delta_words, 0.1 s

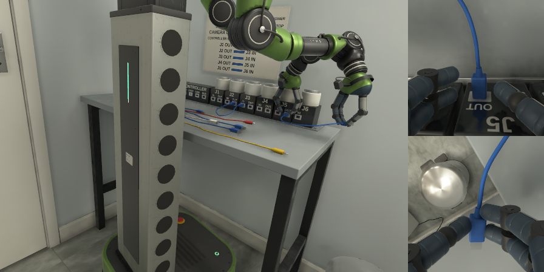R 475 161 751, -1 100 0, -42 0 91, 9, tips 0 -12 145, 12 13 146, -12 14 147. L 352 178 955, 9 100 -2, -70 8 71, 34, tips 0 26 145, 12 -25 146, -12 -25 146. Base. Camera 1062, 3 32 95, 100 -8 0

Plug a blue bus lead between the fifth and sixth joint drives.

R left 11 down 1 away 13 tipaway 1 ccw 3 close 9t500510496i500493497m500489496 L left 28 up 18 near 10 tipnear 1 ccw 3 tipright 4 open 14t500506500i500493500m500494500 B500500500
